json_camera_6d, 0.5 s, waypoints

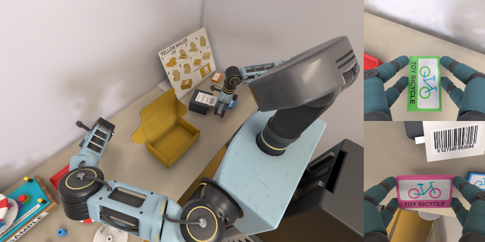R 220 -69 964, -4 60 80, 48 -70 54, 79, tips 19 -47 131, 19 48 132, -19 48 132, -19 -47 132. L -435 91 841, -60 28 75, 35 -75 56, 44, tips 18 30 131, 19 -30 131, -19 -32 132, -19 33 131. Base. Camera 1595, 3 -60 -80
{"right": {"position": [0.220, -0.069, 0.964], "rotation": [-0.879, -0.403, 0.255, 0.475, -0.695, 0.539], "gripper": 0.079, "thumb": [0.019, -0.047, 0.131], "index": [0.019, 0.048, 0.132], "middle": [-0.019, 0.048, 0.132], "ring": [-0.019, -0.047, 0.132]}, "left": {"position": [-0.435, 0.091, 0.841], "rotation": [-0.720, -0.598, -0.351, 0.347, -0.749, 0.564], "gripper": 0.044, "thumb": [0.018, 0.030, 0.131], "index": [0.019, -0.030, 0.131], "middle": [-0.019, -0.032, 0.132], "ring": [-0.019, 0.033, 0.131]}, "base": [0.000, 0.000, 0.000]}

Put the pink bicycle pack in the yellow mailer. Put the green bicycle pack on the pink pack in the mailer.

{"right": {"position": [0.214, -0.078, 0.938], "rotation": [-0.853, -0.394, 0.342, 0.521, -0.680, 0.517], "gripper": 0.064, "thumb": [0.019, -0.039, 0.132], "index": [0.019, 0.034, 0.132], "middle": [-0.019, 0.034, 0.132], "ring": [-0.019, -0.033, 0.132]}, "left": {"position": [-0.383, 0.103, 0.800], "rotation": [-0.721, -0.603, -0.342, 0.357, -0.746, 0.562], "gripper": 0.044, "thumb": [0.019, 0.030, 0.131], "index": [0.019, -0.030, 0.131], "middle": [-0.019, -0.025, 0.131], "ring": [-0.019, 0.025, 0.130]}, "base": [0.000, 0.000, 0.000]}
